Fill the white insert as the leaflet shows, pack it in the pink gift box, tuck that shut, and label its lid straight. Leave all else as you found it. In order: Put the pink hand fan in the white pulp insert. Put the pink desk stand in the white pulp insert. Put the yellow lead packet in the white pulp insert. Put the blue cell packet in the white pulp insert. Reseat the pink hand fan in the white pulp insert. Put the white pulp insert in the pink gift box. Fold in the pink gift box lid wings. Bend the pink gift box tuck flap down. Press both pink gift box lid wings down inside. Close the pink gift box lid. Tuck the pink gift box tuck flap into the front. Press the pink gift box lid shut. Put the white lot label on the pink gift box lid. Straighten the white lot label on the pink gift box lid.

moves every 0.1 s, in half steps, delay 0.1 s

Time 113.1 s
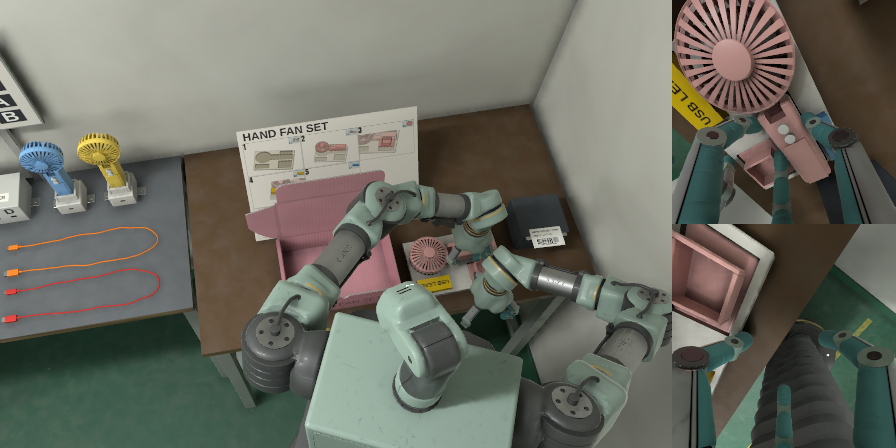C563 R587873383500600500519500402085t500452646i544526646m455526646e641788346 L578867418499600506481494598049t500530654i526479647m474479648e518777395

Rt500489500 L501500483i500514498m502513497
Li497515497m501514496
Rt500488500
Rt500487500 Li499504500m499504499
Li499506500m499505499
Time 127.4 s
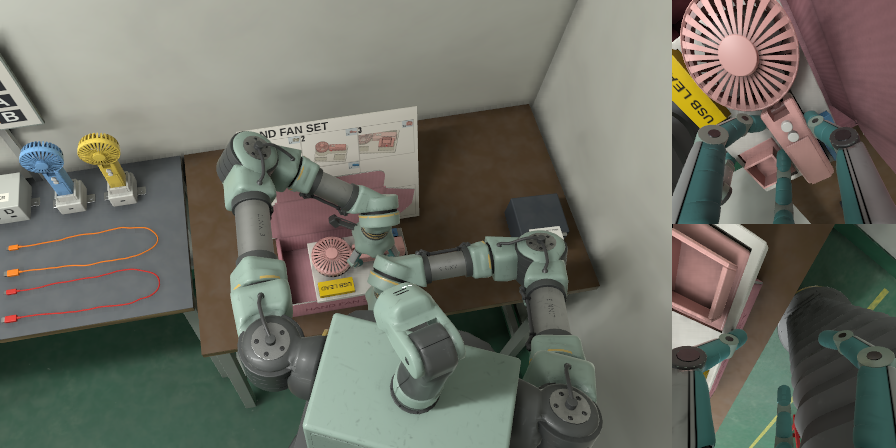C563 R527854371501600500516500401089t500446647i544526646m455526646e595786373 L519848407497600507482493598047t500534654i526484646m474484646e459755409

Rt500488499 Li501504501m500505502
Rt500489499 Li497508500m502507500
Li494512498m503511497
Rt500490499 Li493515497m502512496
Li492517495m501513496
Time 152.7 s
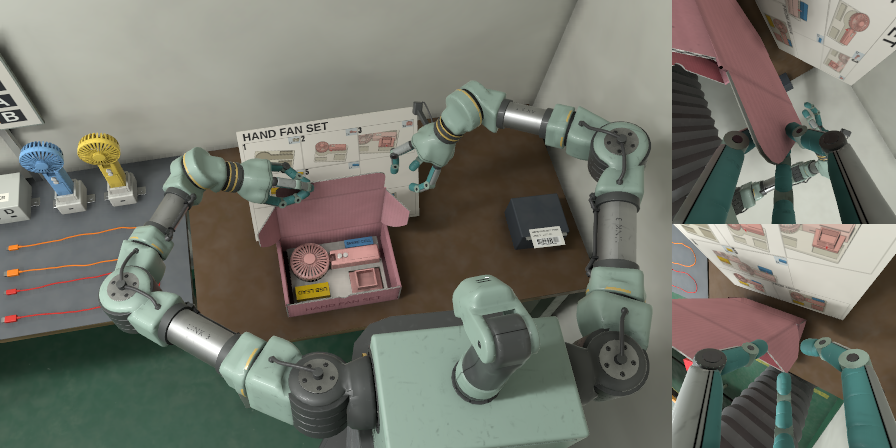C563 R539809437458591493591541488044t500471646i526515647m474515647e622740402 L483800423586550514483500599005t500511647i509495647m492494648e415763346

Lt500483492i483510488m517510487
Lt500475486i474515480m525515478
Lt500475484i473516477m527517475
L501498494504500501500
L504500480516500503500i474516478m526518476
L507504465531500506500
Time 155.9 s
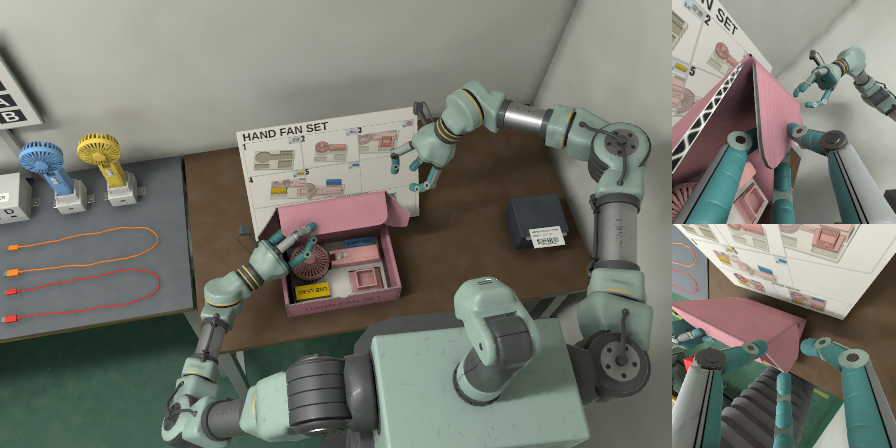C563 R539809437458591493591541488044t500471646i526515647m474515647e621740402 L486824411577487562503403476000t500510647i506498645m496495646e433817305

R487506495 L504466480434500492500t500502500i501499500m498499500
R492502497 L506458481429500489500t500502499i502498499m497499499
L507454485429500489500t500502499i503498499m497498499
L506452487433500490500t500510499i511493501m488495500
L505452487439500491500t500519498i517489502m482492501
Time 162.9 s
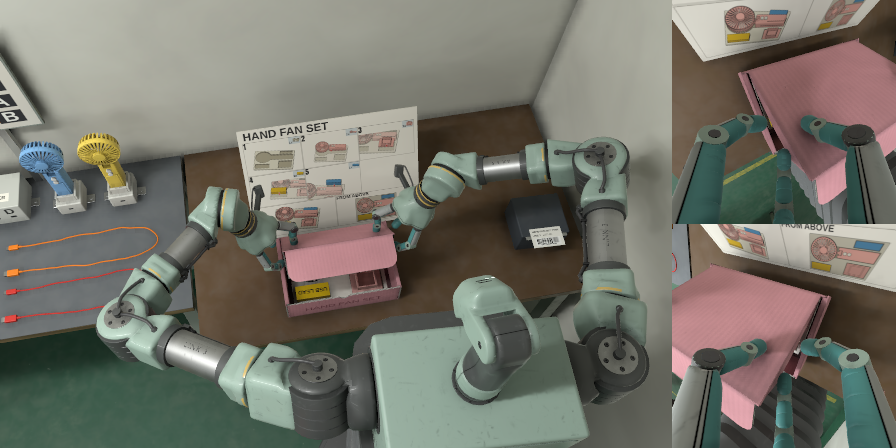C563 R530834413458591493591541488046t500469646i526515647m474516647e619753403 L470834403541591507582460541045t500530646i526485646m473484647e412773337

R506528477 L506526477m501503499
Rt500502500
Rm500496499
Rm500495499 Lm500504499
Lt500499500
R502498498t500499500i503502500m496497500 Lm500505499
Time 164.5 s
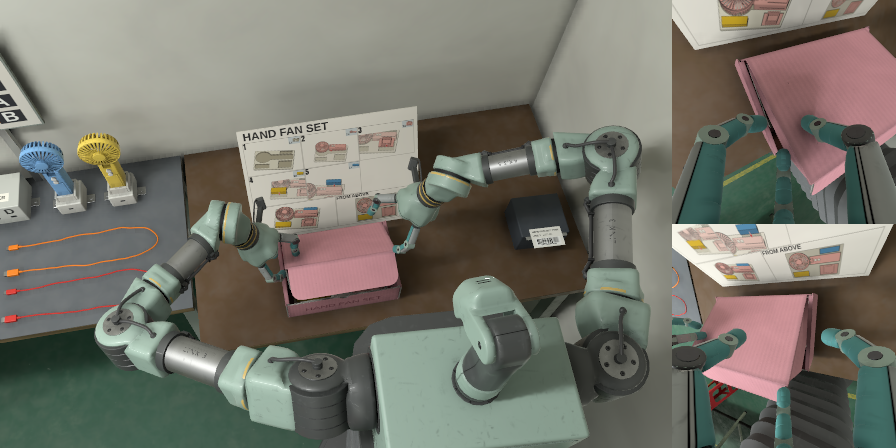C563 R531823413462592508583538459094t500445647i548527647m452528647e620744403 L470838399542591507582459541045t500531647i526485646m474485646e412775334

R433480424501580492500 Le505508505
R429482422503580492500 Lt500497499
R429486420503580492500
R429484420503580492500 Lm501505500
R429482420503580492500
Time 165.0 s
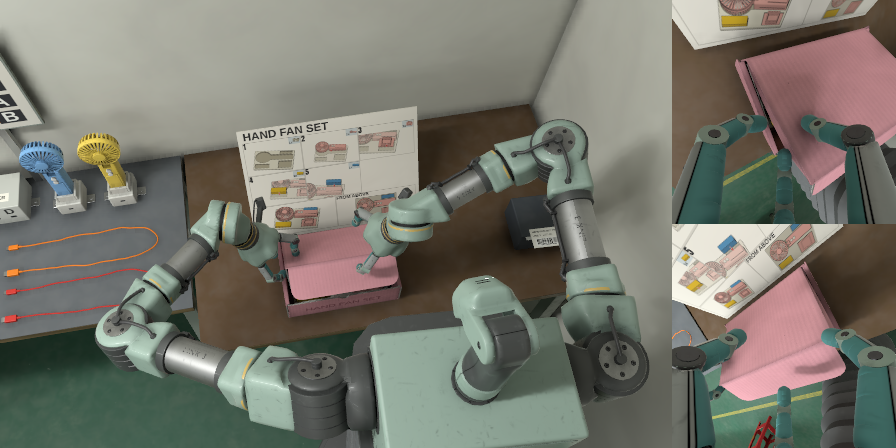C563 R516819397479594528548534419094t500445647i548527647m453527647e590741404 L470838399542591507582459541045t500531647i526485646m473486646e412775334

R433484423503580492500
R450486438503560494500 Lm501504499
R472492462 Lt500496499
R491494482500516500500 Lm501503499
hold
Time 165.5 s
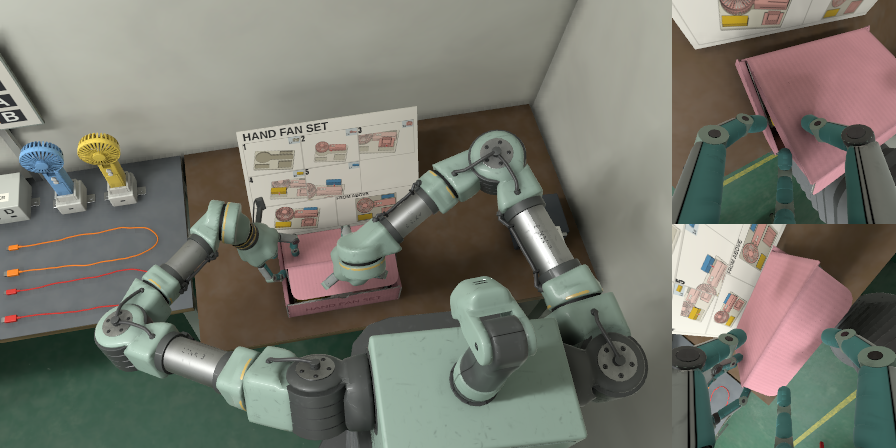C563 R507817387494594534517535408094t500445647i548527647m453527647e570740398 L470838399542591507582459541044t500531647i526485646m473486647e412775334

hold
R502498498 Lm502503499
Lt500497499
R500510498 L499500496
R502536498 L493502495
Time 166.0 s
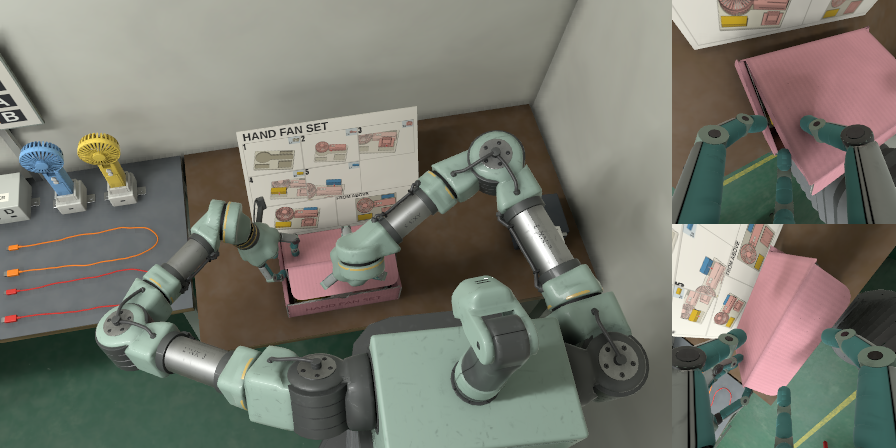C563 R507817386494594534515534407094t500445647i548527647m453527647e569740398 L470838399542591507582459541044t500530647i526485646m474485647e412775334

R502562500 L491502494
R501578506 L493502495
R502580513 L497500495t500497499
R501566518 Lm501501500
R500552522 L499500496
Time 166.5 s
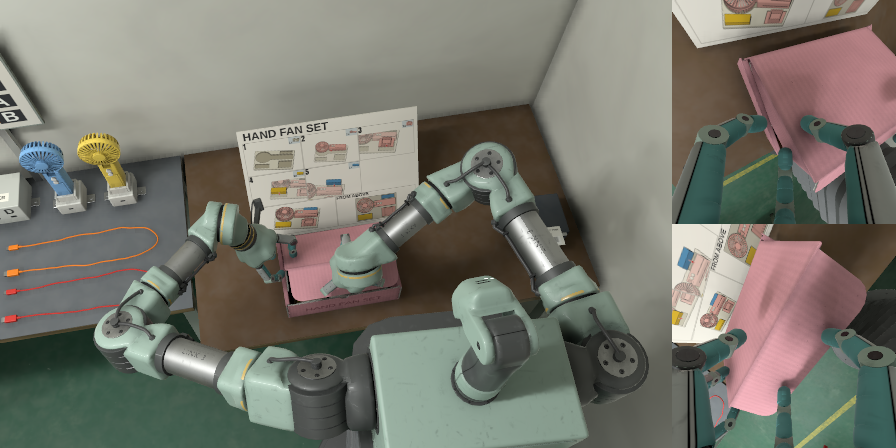C563 R506830388494594534515534407094t500445647i548527647m453528647e568748398 L469839399542591507582459541042t500529646i526485646m475488646e412775333

R500544524 L501502494m499498500
R500544524 L501506492m499497500
R500542524 L504510489t500500499m499497501
R499540518 L505514485t500501500
R500536510m500499500 L505520483t500502500
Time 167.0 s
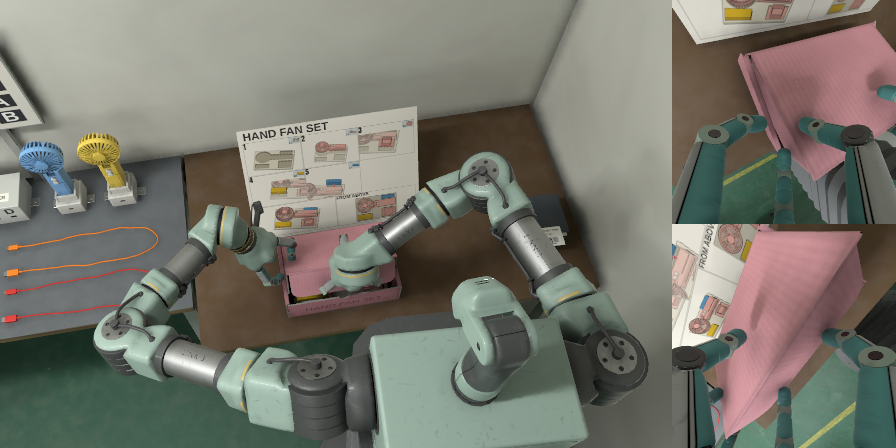C563 R506840393494594533515534407095t500445647i548528647m452529647e569757398 L469841397542591507582459541042t500528645i526485646m474485647e411776332

R502536500 L506526481t500502501
R503532494m500498500 L506530481t500502501
R504530491m500497500 L506532481
R504524489 L505536483t500502501
R502518488i500498499m500496500 L507534485
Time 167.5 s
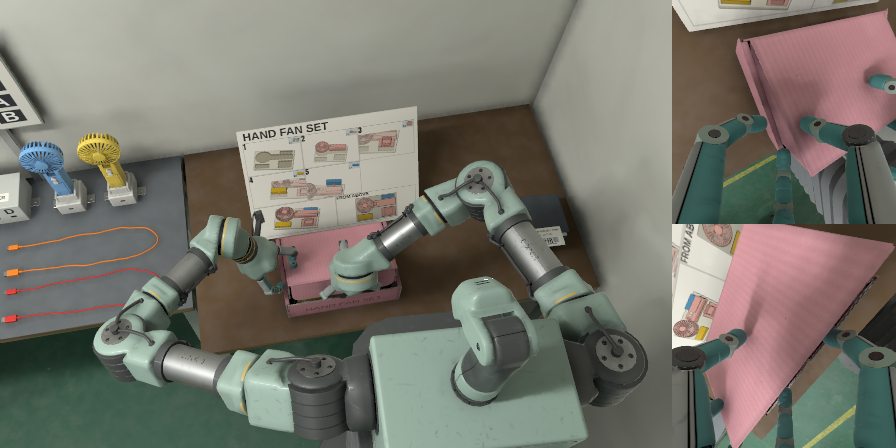C563 R506847392494594533515534407096t500445647i548529647m452530647e568762397 L469846395542591507582459541044t500529646i526485646m474485647e411777330

L506524489t500502502
Ri499497499m500495500
R502498498i499497500
Ri499497500m500494500
hold
R502494498i499497501m501494500
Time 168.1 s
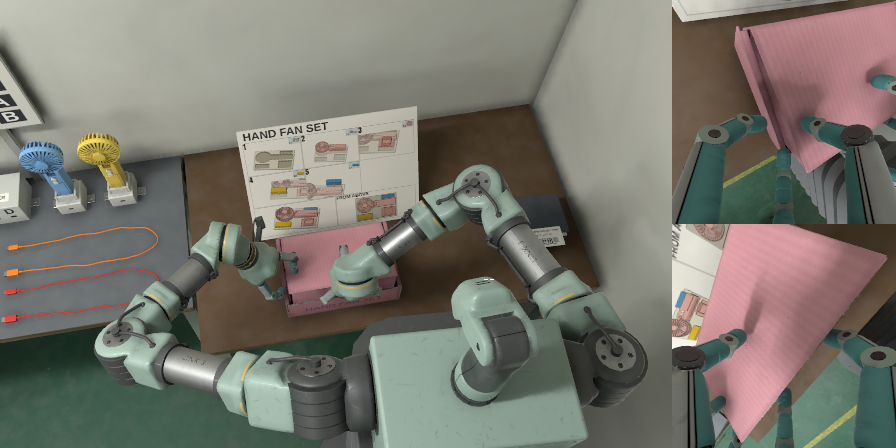C563 R506849391494594534515534407095t500445647i548528646m452529647e568764397 L469849393542590507581459541044t500530647i526485646m474485647e411779329

R500482480494500499500
R499466453486500497500 Lt500501500
R501462431478500496500e488484498
R506472422474500497500i500501500m500501500e496492499
R508492434474500497500i501502500m500503500
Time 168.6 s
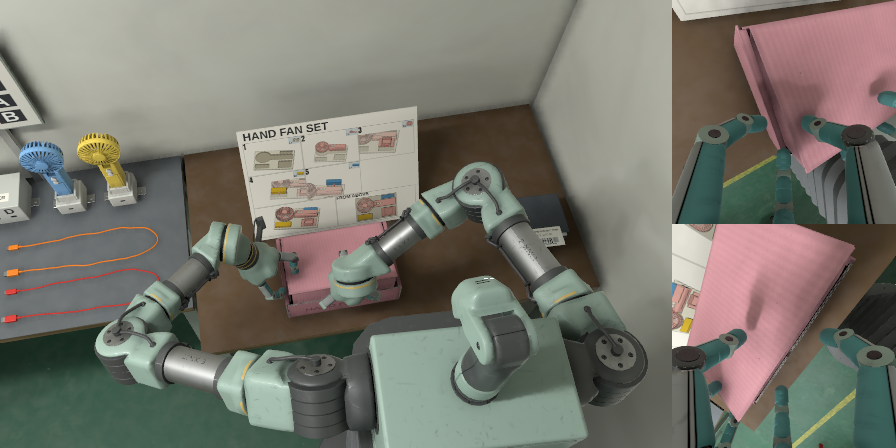C563 R506845384496596526516527405092t500445647i547526647m452523647e567762397 L469849393542591507582459541044t500530647i526485646m474485647e411779329

R508510455476500498500m500504500
R505526474 L500496498
R505536487490500498500 L494488499
R503542492 L482476499t500499500
R503544496 L468466496
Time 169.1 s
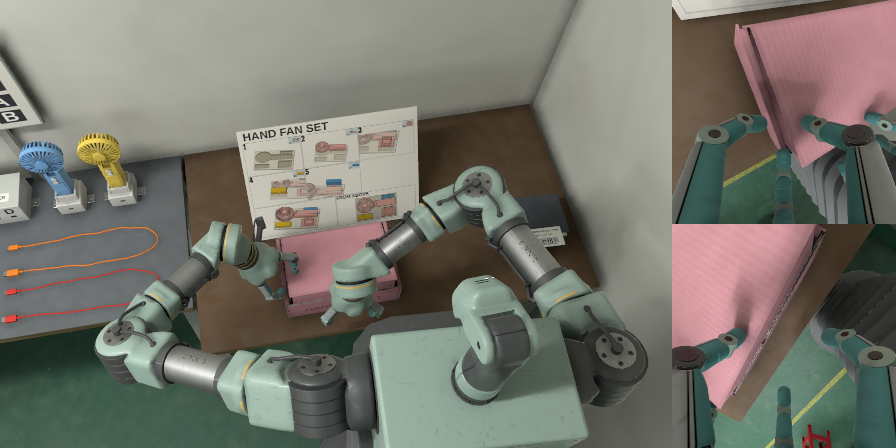C563 R507849376498599514516515402094t500444646i548527647m453527647e568765396 L469849393542591507582459541045t500531647i526485646m474485647e411778329

R502540498 L453458491
R502534498 L441450489
R502526498 L435446488
R502520498 L437448488
R502514498 L455460492
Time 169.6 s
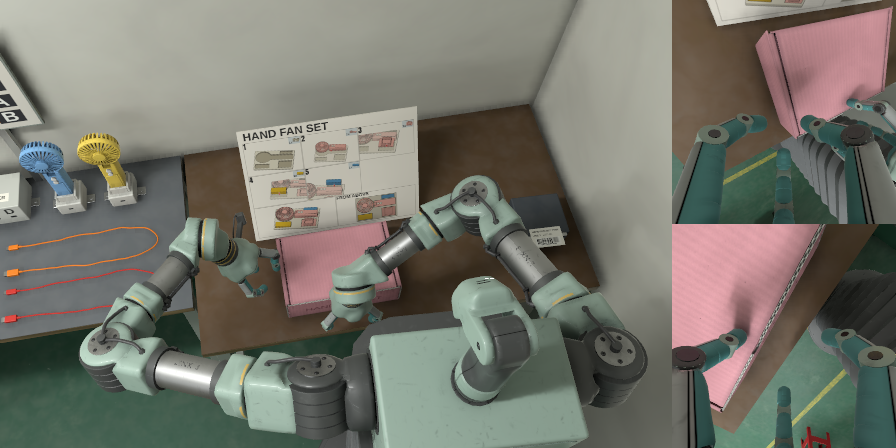C563 R507856376498599514516514402094t500445646i548527647m453527647e567771395 L458840392541591507582459541044t500530647i526485646m474485647e408772325

L474476495
hold
hold
Rt500501501
R502504500
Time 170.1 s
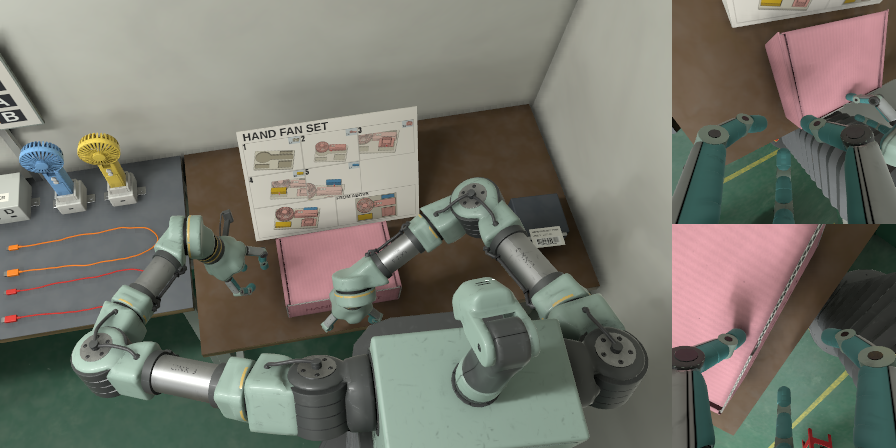C563 R507857376498599515516516403094t500445646i548527647m453527647e567772395 L454837391542591507582459541044t500530647i526485646m474485647e406768322

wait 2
R502494500 Lt500494500i496502501m505503500
R502480500
R502454500t500500501 Lt500494500i496503500m505503500
R502434498 Lt500498499m502501499
R503444496t500499500 Lt500495498i493504497m506504497
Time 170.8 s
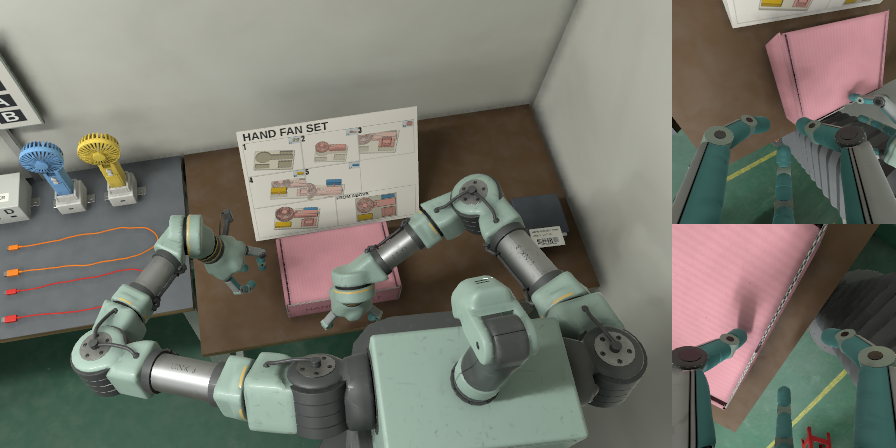C563 R507852376498599514516514402094t500445647i548527647m453527647e568768396 L453837391542591507582459541033t500524647i522487647m479488647e406768322

R503464496t500500499 Lt500498500i497502500m502501500e499488508
Lt500496499i496502498m504503498e498480510
Lt500493498i492505497m509505497e498476512
R502494498 L504496499498498500500t500501501i501500501m499500501
R506458501 L544498502484486497500t500503501e509496538
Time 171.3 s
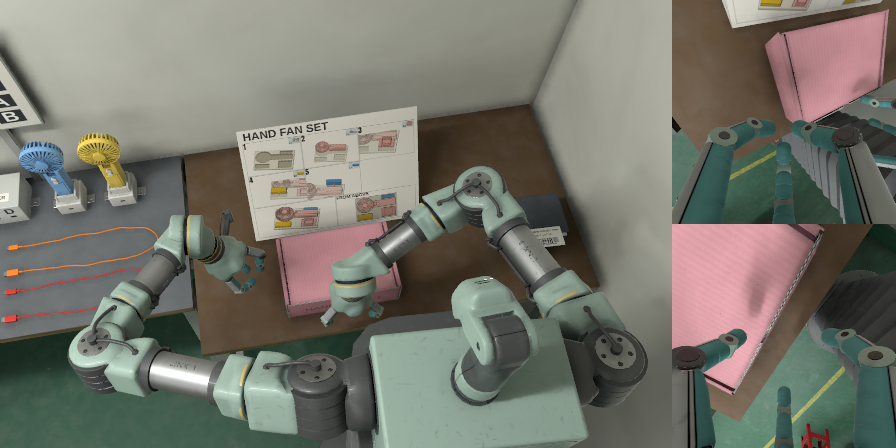C563 R507848376498599514516514402094t500445647i548527647m453527647e568765397 L454837391542591507582459541017t500517645i515492644m487492644e406765323

R509412506 L595498503465470491500e524516569
R523374520 L639498507449456489500
R536362537 L661498509439450487500
R549362552 L667498510435446488500
R554362559 L669498509435446488500
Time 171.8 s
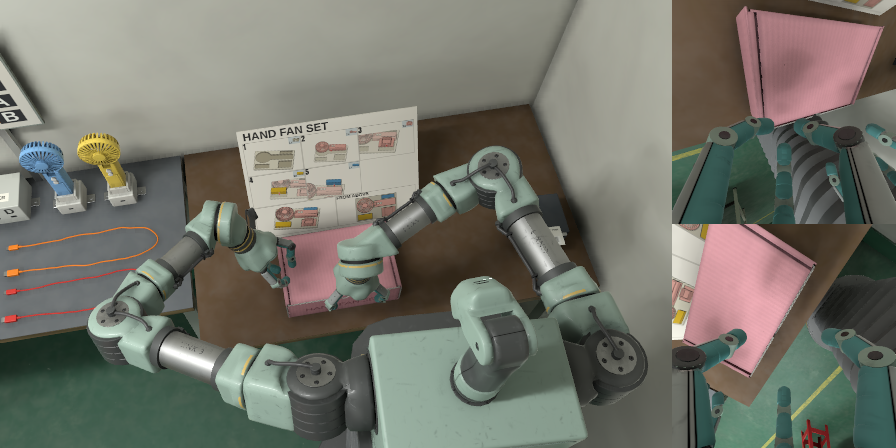C563 R511827381498599514516514402094t500445646i548527647m453527647e575749401 L478837393549587490563472572027t500522646i519489647m481489647e413771340

R556362561 L667498509435444488500
R556362559 L668500507435446486500
R558364560 L668500507435444486500
R558364560 L668500507435444486500
R558364562 L668500507435444486500
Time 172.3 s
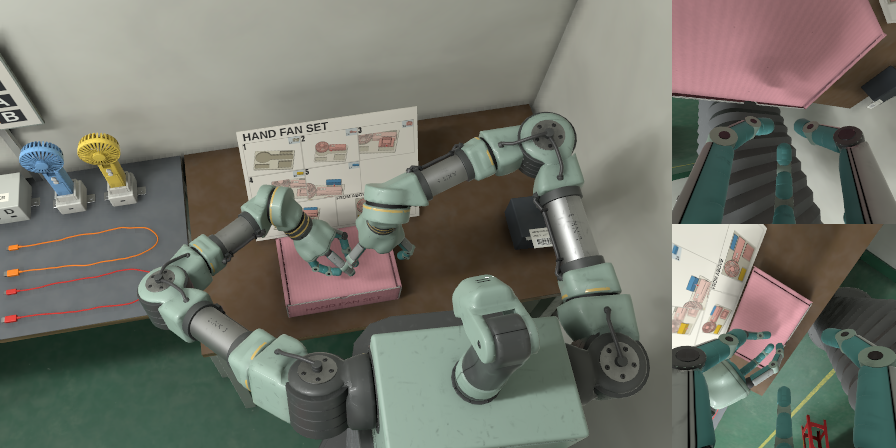C563 R521802393498599514516514402094t500445646i548527647m453527647e588733402 L508837395562575476533503594027t500522646i519489647m481489647e425781354

R556366561 L668500507435444486500
R542398546 L668502507435446486500
R526438525 L668502507435446486500
L665508512435444488500
L661516518435444488500e607568518
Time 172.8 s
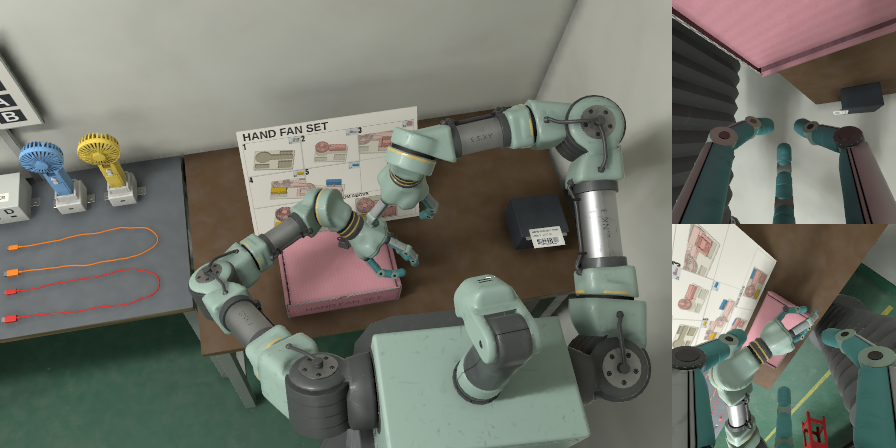C563 R529782403498599514516514402094t500445646i548527647m453527647e600718399 L545838397580554473497548588027t500522646i519489647m481489647e448799364

L658528525435444486500e614568511
R502498498 L657538533435444486500e622568502
L654546537435444486500
L653550541437444488500
L651552542437444488500
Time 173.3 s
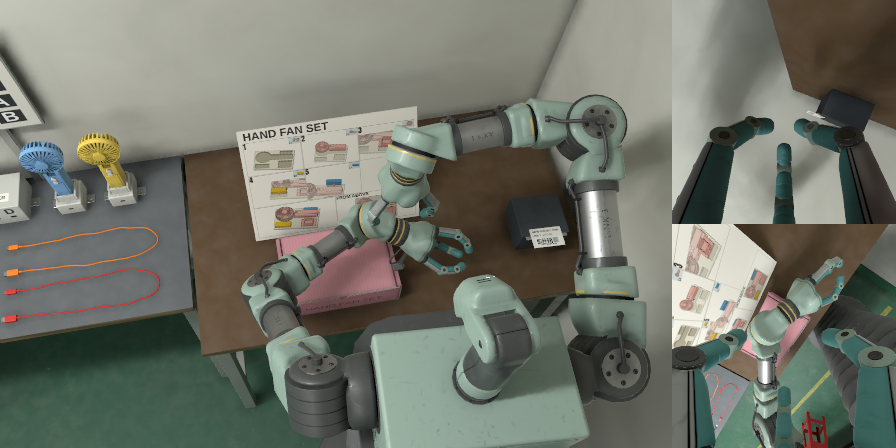C563 R529781403498599514516514402094t500445646i548527647m453527647e601717399 L574844404591538484477579556027t500522646i519489647m481489647e467810365

L650554544437442488500
L650554544437442488500
L647554541437444488500
L613540529453456491500
L566524516
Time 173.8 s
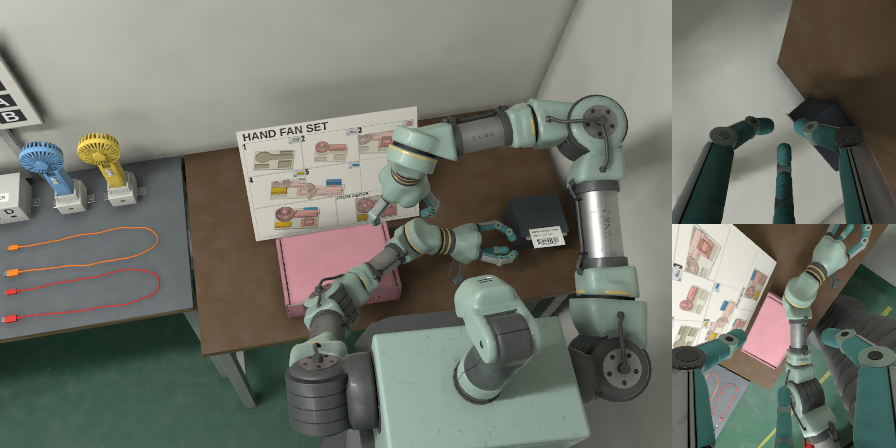C563 R530781403498599514516514402094t500445646i548527647m453527647e601717399 L604854414596526506473596507027t500522646i519489647m481489647e497819362

hold
L504502501496496499500
hold
hold
hold
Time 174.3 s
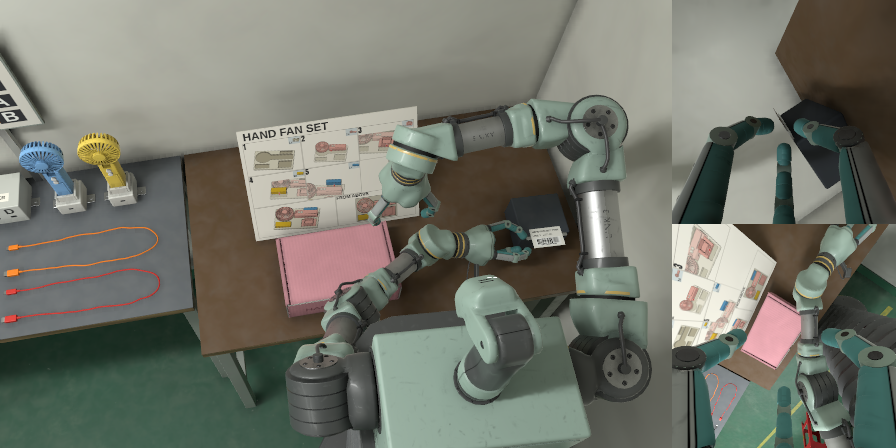C563 R530782403498599514516514402094t500445646i548527647m453527647e601718399 L609857416596526511475597497027t500522646i519489647m481489647e508819360

hold
hold
R499498496 L497496495
hold
hold
hold
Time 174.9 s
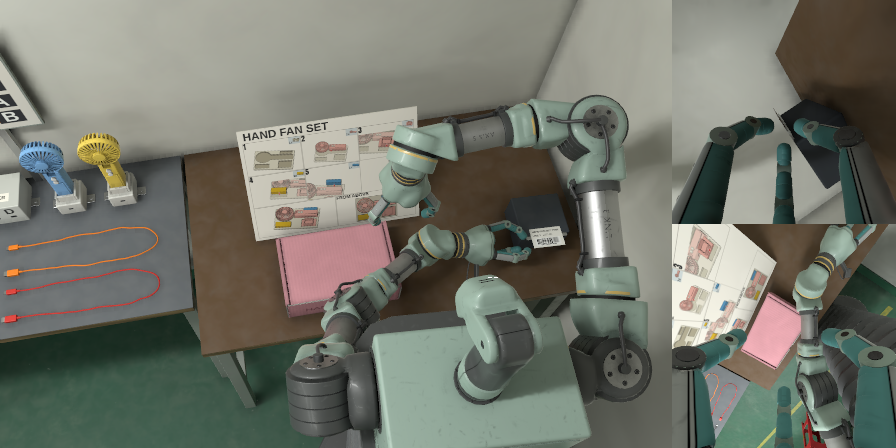C563 R530782403498599514516514402094t500445646i548527647m453527647e601718399 L609857416596526511475597497027t500522646i519489647m481489647e507819360

R498498498
L498496498
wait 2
Le496492509
hold
Le490484521
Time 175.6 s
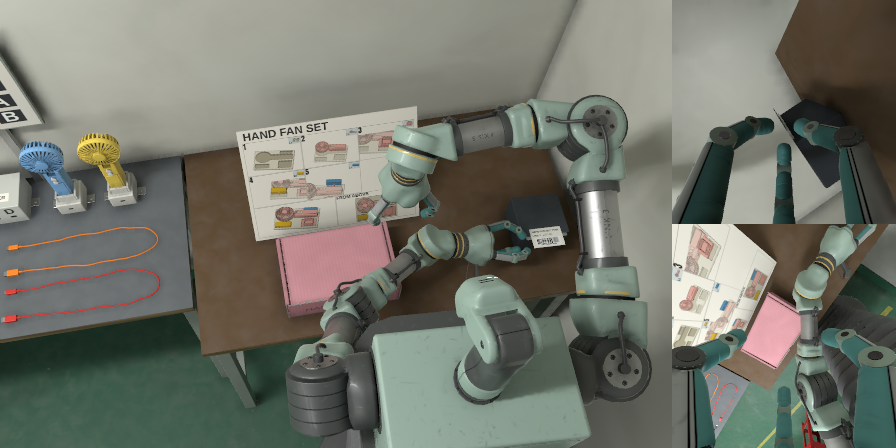C563 R530782403498599514516514402094t500445646i548527647m453527647e600718399 L609857416596526511475597497027t500522646i519489647m481489647e507819360

hold
L513494498e509478520
L535496500
L551496501
L557498502
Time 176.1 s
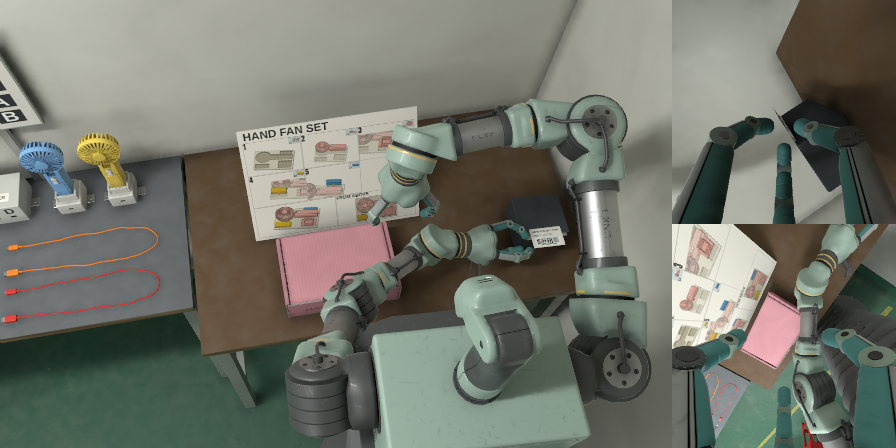C563 R529782403498599514516514402094t500445646i548527647m453527647e600718399 L612856416596525511475597497027t500522646i519489647m481489647e507816363

L543498500
L525496498
L509496498
hold
hold
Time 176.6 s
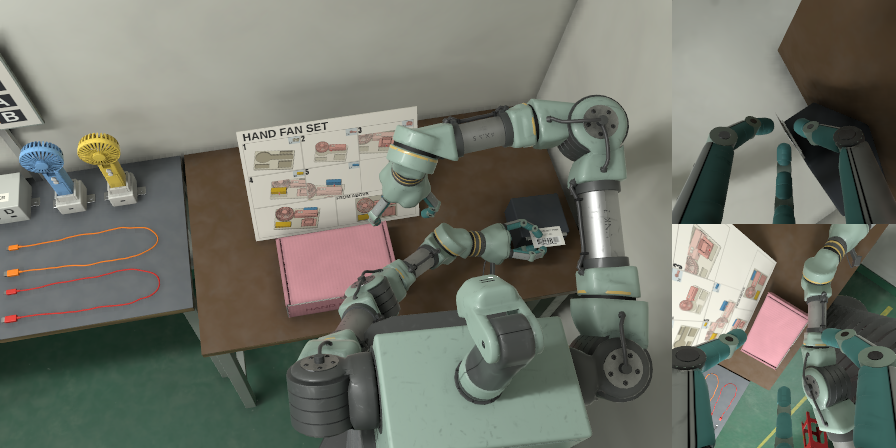C563 R530782403498599514516514402094t500445646i548527647m453527647e600718399 L619857417596526511475597497027t500522646i519489647m481489647e517813363

hold
R497502514500494500500 Lt500496500i495502500m505502500
R494508533500486500500
R489514559500476500500 Lt500496500i495503500m505503500
R486520577500468500500 Lt500496501i495503500m505503500
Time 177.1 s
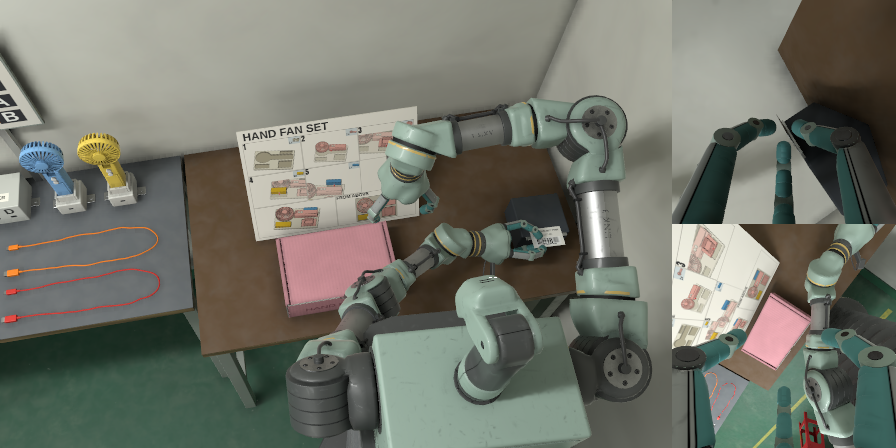C563 R529782406497599513520514403094t500445646i548527647m453527647e600718399 L619857417596526511475597497020t500518646i516491647m485491647e517813364

R485524593502460500500 Lt500496501i495503500m505503500
R483526603502456500500 Lt500495500i495503500m505503500
R485526605502456500500 Lt500494500i495503500m505503500
R485524603502458500500 Lt500494500i495503500m505503500
R485520591502462500500 Lt500494500i494503500m505503500
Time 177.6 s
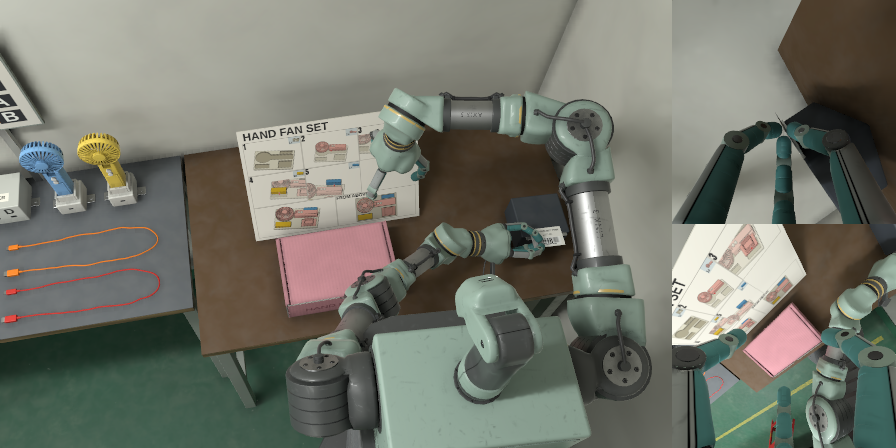C563 R526788426494599512546513412094t500445646i548527647m453527647e598723401 L619857417596526511475597497005t500511647i509495647m491495647e517813364

R488518575502468500500 Lt500498499i498501499m502501499
R490512555502476500500 Lt500490494i488507491m512507491
R493508537502482500500 L501494496499500504500t500482488i477513482m522513482
R496504520 L502490498499500518500t500476484i471517475m528517475
L503486496497500536500i473516476
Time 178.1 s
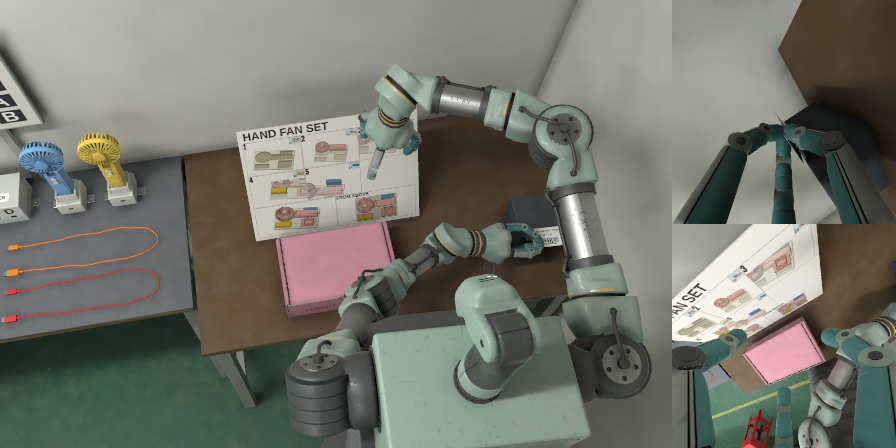C563 R524791439491599511562514423094t500445646i548527647m453527647e592727402 L619857417596527511474596496000t500508646i505496646m495496646e517813364

L505482497495500548500i473516476e476412585
L505482495494500554500e499378595
R500498498 L507482495493500560500e535354588
L507482495492500564500
L507480497494498556500
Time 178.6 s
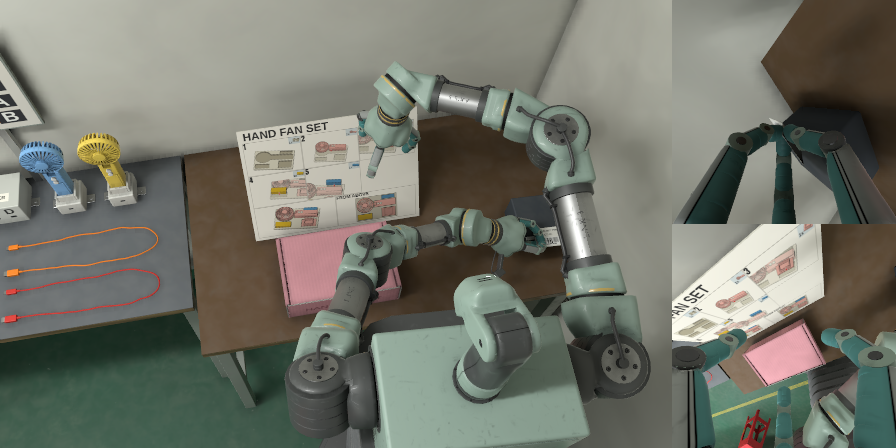C563 R523792441491599511563514423094t500445646i548527647m453527647e591728402 L620855417579561508440579493000t500507646i505497645m495497645e517790381

L505480497497498538500
L503476496
L501474496
L501470496
R494498497 L501470496
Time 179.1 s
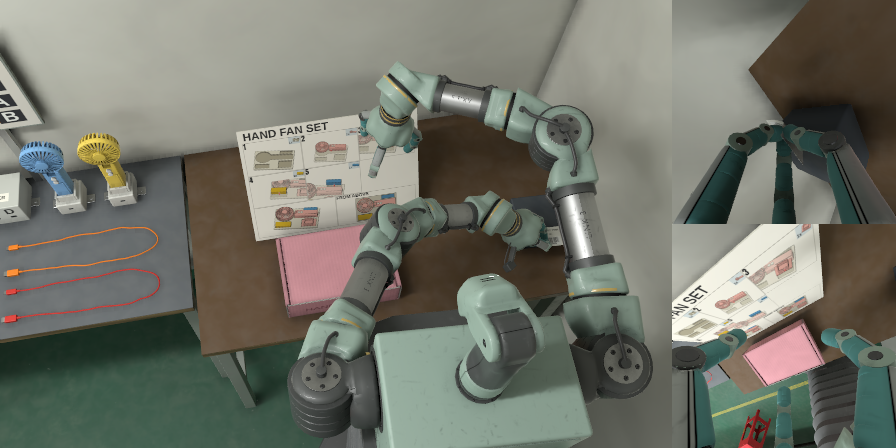C563 R524791440491599511563514423094t500445646i548527647m453527647e591728402 L621851417568573508427568492000t500507645i505496646m495497646e524777384

L505470497
L505464497498500498500
L503452496499500494500
L499438496500500488500
L497440495503500486500
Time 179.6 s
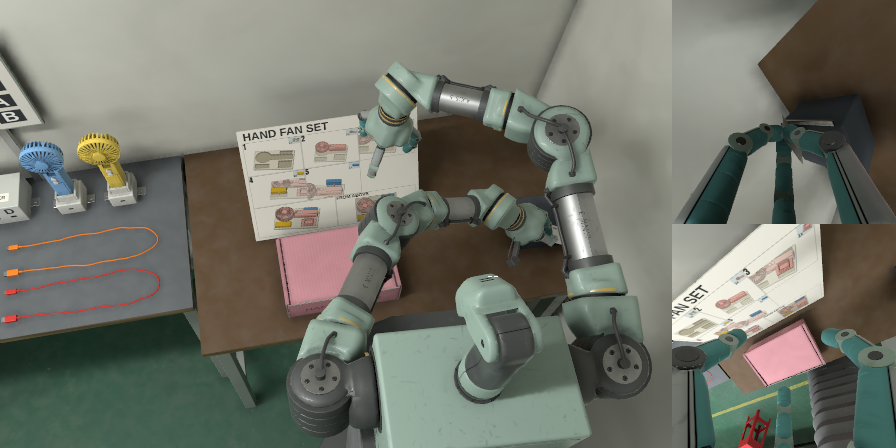C563 R524792440491599511563514423094t500445646i548527647m453527647e591728402 L622844417570571508429570491000t500507645i505496646m495497645e523772386

L495456495
hold
hold
hold
hold
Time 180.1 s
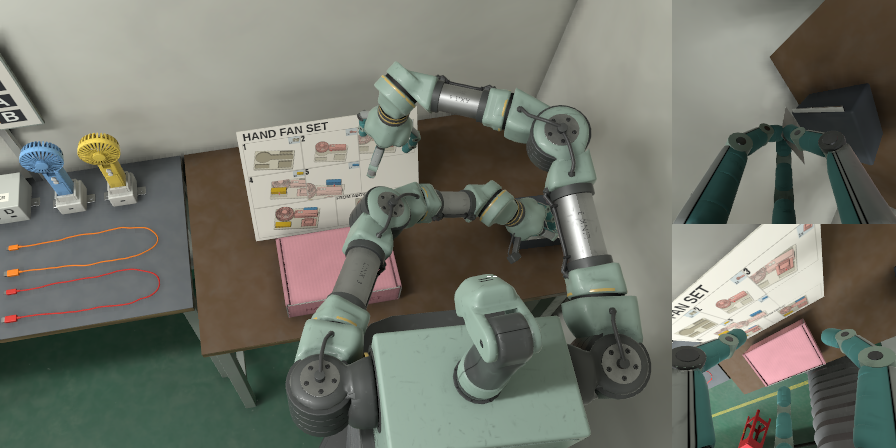C563 R523792440491599511563514423094t500445646i548527647m453527647e591728402 L622839417573568508432573492000t500507645i505496646m495497645e520770388

L499496496
hold
R497498495
hold
hold
Rt500508500i493496500m504497500 L449494480499508492500
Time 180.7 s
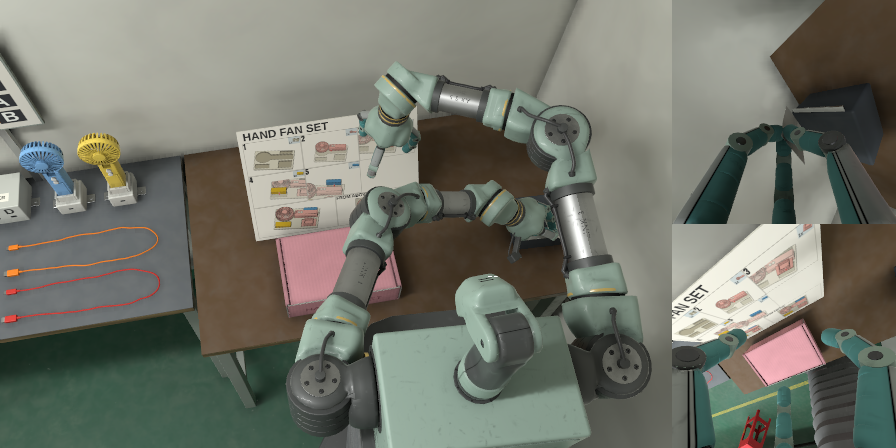C563 R523792440491599511563514423094t500445646i548527647m453527647e591728402 L622839418573568508432573492000t500507645i505496646m495497645e520770388

Rt500510500i491495500 L401492463499516482500
Rt500504500i496498500m504497500 L356492453498520475500
Rt500504500i496498500m504498500 L343488447497524471500
Rm504498500 L339488446497526471500
Rt500501500i498499500m501500500 L340488444500526469500
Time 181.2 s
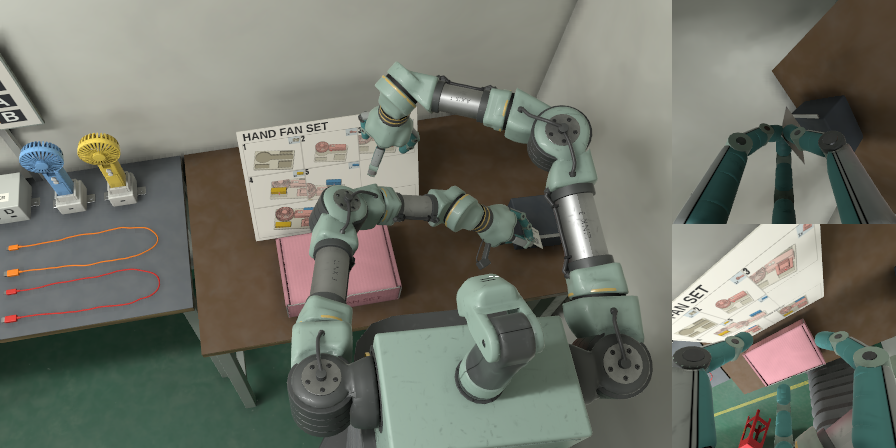C563 R523792440491599511563514423079t500453647i541524647m458524647e591728402 L602838411581559499441581498000t500507645i505496646m495497645e488778389

R501496496t500505499i492496498m507496499 L341490446499524471500
Rt500501500i499499500m502499500 L340490450499520473500
Rt500504499i495497499m506497499 L339492458500516480500
R501502494500498500500t500498501i503502501m499501501 L337494466499510484500
R500526480498488498500m499501500 L338498474500504490500
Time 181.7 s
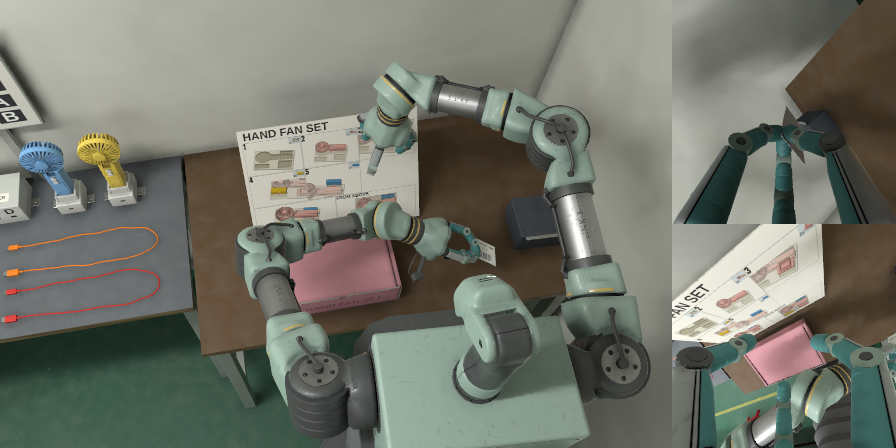C563 R523791440491599511563514423070t500457646i537521646m462522646e591728402 L573837401589545488455589504000t500507645i505496646m495497645e461790377

R499556461497476493500 L339500480499498494500
R498586443494462491500 L338502486500490500500
R499604431494454489500 L339502493501484504500
R498618420492448486500 L339504501500480510500
R497622416492446486500 L340504505500476512500
